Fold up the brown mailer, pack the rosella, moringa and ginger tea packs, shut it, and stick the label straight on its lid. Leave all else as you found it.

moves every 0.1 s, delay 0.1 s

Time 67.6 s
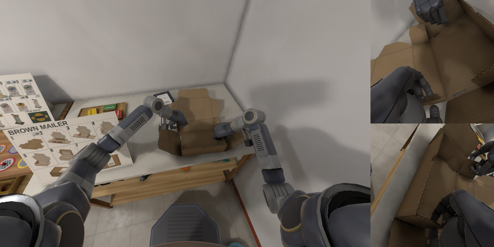C550 R550651341513598516401511510000t514536605i520550604m507545563r490543556l478541551e582626265 L490645357491599509404494472008t517471607i518440608m506456574r490460566l479461559e418606293

Lt500496500i501505500
Lt500496500i501505500
Lt500496500i500505500
Lt501496497i501504497m500500499r500500499l500500499
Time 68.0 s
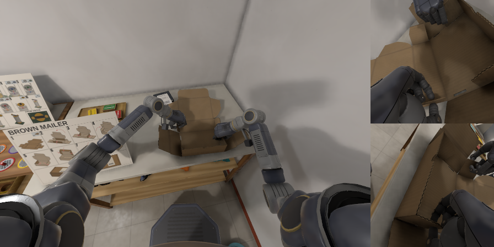C550 R550651341513598516401511510000t514536605i520550604m507545563r490543556l478541551e582626265 L490645357491599509404494472002t517467607i519445608m506456574r490460566l479461559e418606293

Lt502488492i502510492m500500497r500500497l500500498
L501501499501499500500t503480486i504516486l501500497
L502502491504499502500t503479486i504517486m500500497r500500497
L502503483507499505500t503477486i504519486m500500497r500500497l501499497
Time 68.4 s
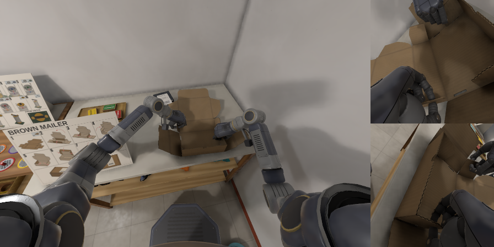C550 R550651341513598516401511510000t514536605i520550604m507545563r490543556l478541551e582626265 L490645357491599510404494471000t518465605i520449606m506455573r490460564l479461558e417606293

L503504483511499506500m500500497r500500497
L503506486515499506500m500500497r500500497l500499498
L503508488517499506500t504478485m500500497r500499497l500500498
L503509489518498506500
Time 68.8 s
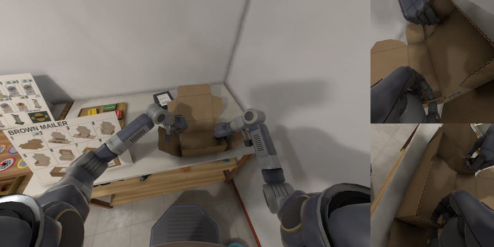C550 R550651341513598516401511510000t514536605i520550604m507545563r490543556l478541551e582626265 L491646352484595527405493469000t517464606i519449606m506454570r490460560l479460554e415611287

L503510490518498506500m500500497r500499497l500499498
L503511490517498505500e502518476
L503512491517498505500
L502512493518498505500m500500497r500499499l500499499
